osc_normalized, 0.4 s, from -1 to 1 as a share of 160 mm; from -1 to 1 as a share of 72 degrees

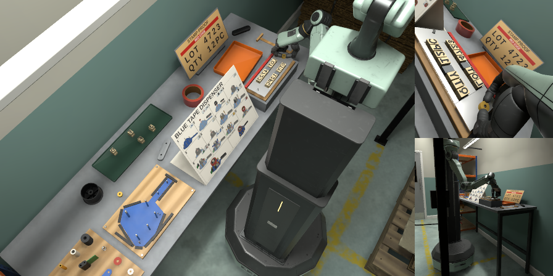R 490 356 938, 0 0 -100, -44 90 0, 6, tips 23 38 128, 24 73 129, 8 52 86, -13 49 77. Base. Camera -706 -65 2296, 40 30 -87, 57 -82 -2

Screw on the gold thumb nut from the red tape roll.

[0.005, -0.014, -0.003, 0.000, 0.000, -0.502, 1.00, -0.005, -0.031, 0.017, -0.004, 0.032, 0.021, 0.000, 0.001, -0.031, 0.000, 0.001, -0.015, 0.000, 0.000, 0.000]
